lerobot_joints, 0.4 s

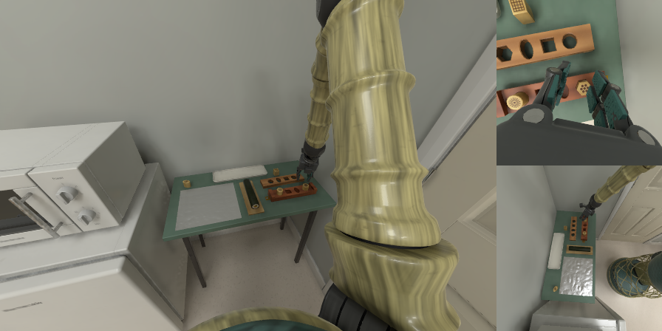R joints 146 16 -38 118 -127 9 -46, 565 -652 825, 25 -24 -94, -69 -72 0, 41. Torso joints 512. Head -31 35. Camera 125 -46 1377, 70 -42 -58, -51 -86 0
{"j1.pos": 146.3, "j2.pos": 16.4, "j3.pos": -38.2, "j4.pos": 118.2, "j5.pos": -127.1, "j6.pos": 9.1, "j7.pos": -46.0, "grip.pos": 36, "t1.pos": 511.7, "pan.pos": -30.8, "tilt.pos": 35.3}

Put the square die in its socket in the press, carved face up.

{"j1.pos": 142.3, "j2.pos": 14.4, "j3.pos": -35.1, "j4.pos": 110.0, "j5.pos": -131.4, "j6.pos": 16.5, "j7.pos": -49.3, "grip.pos": 56, "t1.pos": 511.7, "pan.pos": -30.7, "tilt.pos": 35.2}
